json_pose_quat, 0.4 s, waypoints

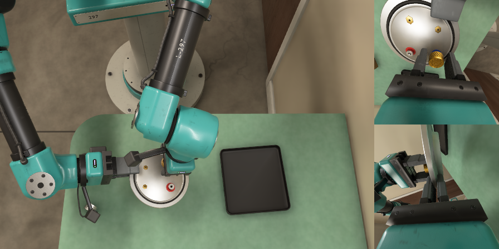R 730 -80 971, 3 96 -29, -2 -29 -96, 8. L 733 3 974, -2 -29 -96, -100 6 0, 41. Camera 944 11 1769, -34 6 -94, 18 98 -1
{"right": {"position": [0.730, -0.080, 0.971], "rotation": [0.596, -0.803, 0.017, -0.008], "gripper": 0.008}, "left": {"position": [0.733, 0.003, 0.974], "rotation": [0.106, 0.677, -0.721, 0.098], "gripper": 0.041}}

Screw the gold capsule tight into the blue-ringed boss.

{"right": {"rotation": [0.599, -0.801, 0.016, -0.009], "gripper": 0.000}, "left": {"rotation": [0.136, 0.915, -0.376, 0.048], "gripper": 0.034}}
